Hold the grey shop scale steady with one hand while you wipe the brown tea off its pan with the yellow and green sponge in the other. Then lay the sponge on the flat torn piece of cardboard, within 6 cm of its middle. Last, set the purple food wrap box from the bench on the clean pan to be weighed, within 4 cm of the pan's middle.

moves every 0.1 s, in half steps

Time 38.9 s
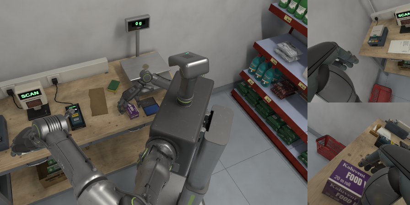C549 R475822514496598481417486447114t518489647i525621649m504622649r485623645l467618625e574805537 L413693358500600500594500466114t518513647i525376648m505376649r485375645l467377622e496638285

R503482500
R501462502
R500442503501498502500
R493430513504496502500
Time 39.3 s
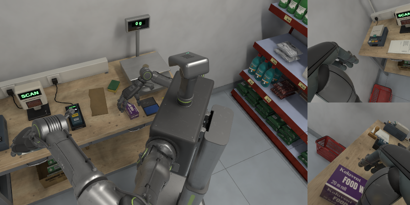C549 R475815514495598481417486446114t518489647i525621649m504622649r485623645l467618625e573803541 L413693358500600500594500466114t518513647i525376648m505376649r485375645l467377622e496638285

R484432528511492504500
R471448547518486509500
R458470565523480512500
R448486576527474517500
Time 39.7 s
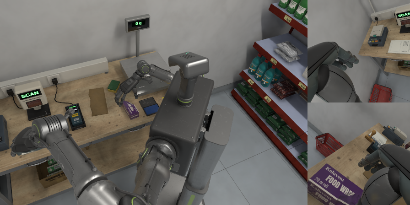C549 R470808522492599490422487439114t518489647i525621649m504622649r485623645l467618625e567796551 L413693358500600500594500466114t518513647i525376648m505376649r485375645l467377622e496638285

R441496579529470520500
R440498575530468522500
R439498570529466523500
R440496566529464526500
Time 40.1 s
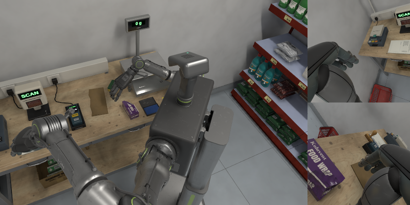C549 R459808534481598503436490424114t518489647i525621649m504622649r485623645l467618625e560793556 L413693358500600500594500466114t518513647i525376648m505376649r485375645l467377622e496638285

R442496565527464527500
R446496567526464525500
R448498573527464524500
R453502579530466524500
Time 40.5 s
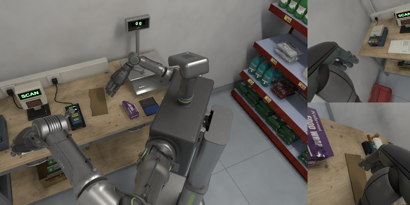C549 R450807546466593511454494411114t518489647i525621649m504622649r485623645l467618625e554790560 L413693358500600500594500466114t518513647i525376648m505376649r485375645l467377622e496638285

R458506588530466524500
R466510595530468522500
R474510598531472519500
R482510589528478516500
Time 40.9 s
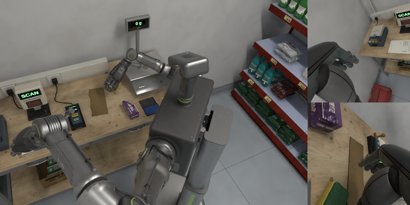C549 R443809561453586519470505405114t518489647i525621649m504622649r485623645l467618625e551785564 L413693358500600500594500466114t518513647i525376648m505376649r485375645l467377622e496638285

R488510571524484511500
R495506548516488507500
R497502525
hold
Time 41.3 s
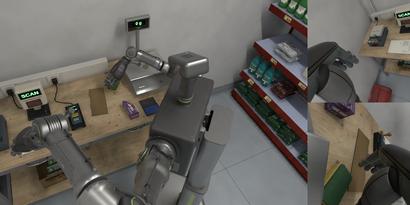C549 R442810569448582523476512404114t518489647i525621649m504622649r485623645l467618625e550783566 L413693358500600500594500466114t518513647i525376648m505376649r485375645l467377622e496638285

hold
hold
hold
R504504499
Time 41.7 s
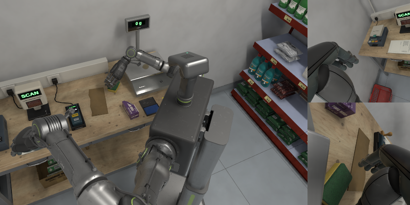C549 R442810569448582523476512404114t518489647i525621649m504622649r485623645l467618625e550783566 L413693358500600500594500466114t518513647i525376648m505376649r485375645l467377622e496638285

R504514499
R504528499
R503542500
R504550502500498500500
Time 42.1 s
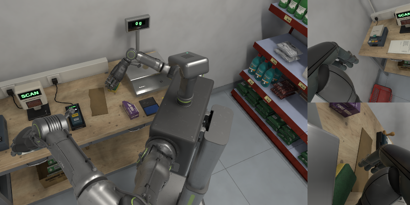C549 R442815569448582523476512404114t518489647i525621649m504622649r485623645l467618625e550784564 L413693358500600500594500466114t518513647i525376648m505376649r485375645l467377622e496638285

R504552502
R504544502
R503532500
R503518500
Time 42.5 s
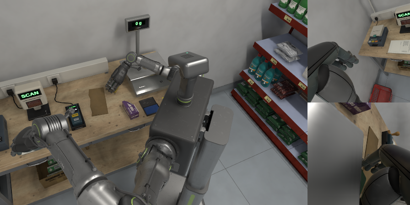C549 R442822570448582522477512403114t518489647i525621649m504622649r485623645l467618625e551788562 L413693358500600500594500466114t518513647i525376648m505376649r485375645l467377622e496638285

hold
hold
hold
hold
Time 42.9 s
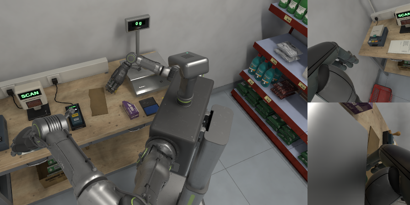C549 R442823570448582523477512403114t518489647i525621649m504622649r485623645l467618625e551788561 L413693358500600500594500466114t518513647i525376648m505376649r485375645l467377622e496638285

R502502499497500500500t500506501i500498500m500497500r500497500l500496502
R502504499493500501500t500509501i500494500m500493500r500493500l500493503
R502506499490500500500t500511500i500492499m500490500r500491500l500491504
R503508500488500502500t500510500i500493499m500489500r500490500l500497501
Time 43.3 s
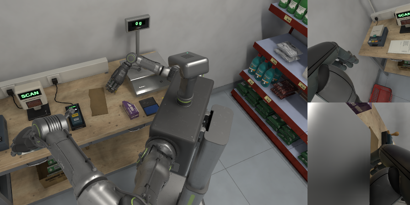C549 R442823570448583519477508403095t518500648i525612650m504614649r485615645l467609629e550788561 L413693358500600500594500466114t518513647i525376648m505376649r485375645l467377622e496638285

R503506500490500500500t499509499i500493499m500490500r500490500l500498501
R503504500t500504500m500495500r500495500l500497501
Rt500505500i500495500m500495500r500495500
Rt501502500i500499500m501500500r500495500
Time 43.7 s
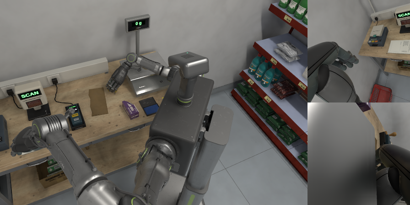C549 R442824570448584516477505403085t517504648i525608649m504607649r485606645l467606630e550788561 L413693358500600500594500466114t518513647i525376648m505376649r485375645l467377622e496638285

Rt501506500i500497500m500499500r500495500l500498500
Rt501511501i500495501m500498500r500497500
Rt501513501i500493501m500496500r500498500l500499500
Rt501512500m500496500r500498500l500499500
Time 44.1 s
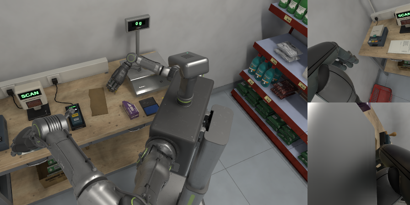C549 R442824570448584516477505403077t517510648i525605650m505606649r485602645l467604630e550788561 L413693358500600500594500466114t518513647i525376648m505376649r485375645l467377622e496638285

Ri500495500
R502498499i500495500m500497500r500498500l500498500
R502486499t501508500i500494500m500496500r500498500l500498500
R502470499t501505500i500495500r500497500l500497500
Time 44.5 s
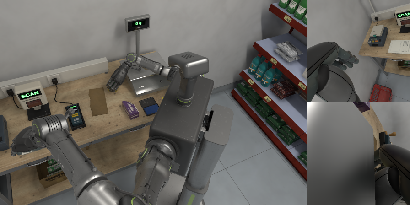C549 R442823570448584516477505403072t517513648i525603650m505603649r485600645l467602630e550788561 L413693358500600500594500466114t518513647i525376648m505376649r485375645l467377622e496638285

R501442502t501504500i500496500
R504416505501500502500t501502500i500497500r500498500l500498500
R510390512504500502500t501501500
R519376520507500502500i500498500r500499500
